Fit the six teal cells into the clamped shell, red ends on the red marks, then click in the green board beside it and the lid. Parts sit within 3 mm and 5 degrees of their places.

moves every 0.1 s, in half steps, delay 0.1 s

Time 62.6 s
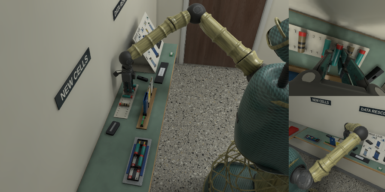C542 R469767569500600499517501598017e571666616

R507472409499470503500e486486469
R509492395499464503500e479492464
R510498392498462501500e474498463
R510498392496464502500e472502462
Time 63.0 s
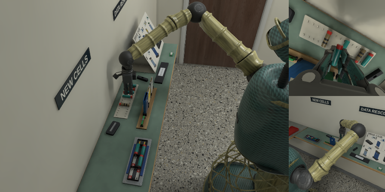C542 R471759552498600499496501600017e569662610

R508498393496464502500e472502462
R509500395497464503500e470504459
R509500395497464503500e471504456
R511500394499462503500e470506454
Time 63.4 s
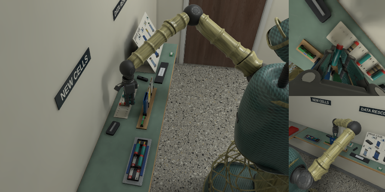C542 R473759528498600497468502595017e563663600

R511498394499462503500e469508452
R511500394496464502500e470510450
R509500395496464502500e469512446
R509498395497464503500e469512446
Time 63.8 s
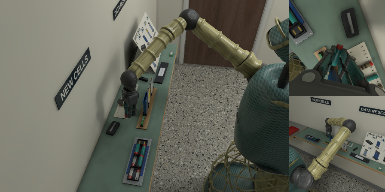C542 R476759504497600496443502582017e556664589

R509498395497464503500e470514444
R511500394498464501500e470518439
R511500394498464501500e471518436
R510500392497464503500e473518436
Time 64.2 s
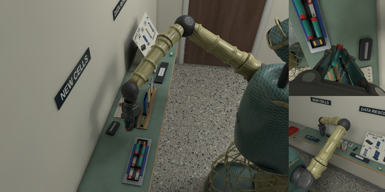C542 R478759478497600494420502560017e548668572

R509500395497462503500e476518434
R509500395497462503500e477522431
R510502397497464503500e477524431
R510512407497468503500e480526437
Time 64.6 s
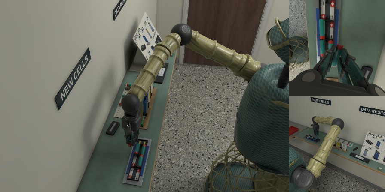C542 R480759458498600492407501538017e544672560

R507522424498474501500e482528447
R503530454498486501500e487526466
R501530484498494501500
R502518499
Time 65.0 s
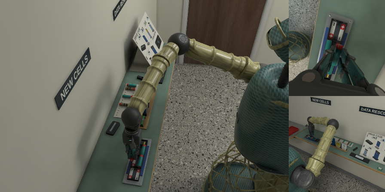C542 R482763441498600491402500519017e540677548

R501504502
hold
hold
R500508500
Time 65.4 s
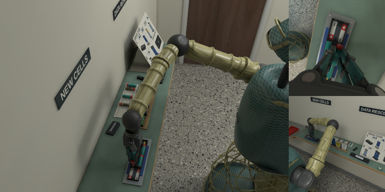C542 R482766441498599490402500518017e540679548

R499518503
R501518502498500501500
R501512502
R503508505
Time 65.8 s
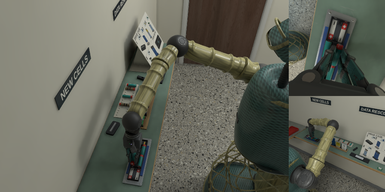C542 R482769441498599489402500518017e539680548

R503506505502500499500
R501506502508500498500
R500508500514500498500
R499514498514500498500
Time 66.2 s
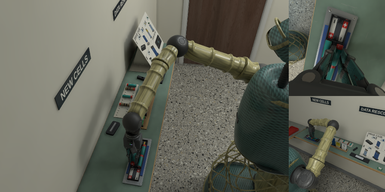C542 R482770442498600491402500518017e539680547

R499514498513500499500
R499516498e495512485
R499522498
hold
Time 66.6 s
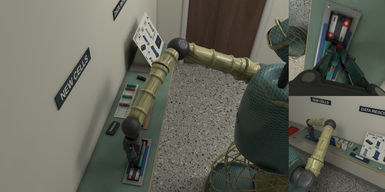C542 R482772441499600500402499519017e539680541

hold
R499510498
R499502498499500498510
R499500498499500498504
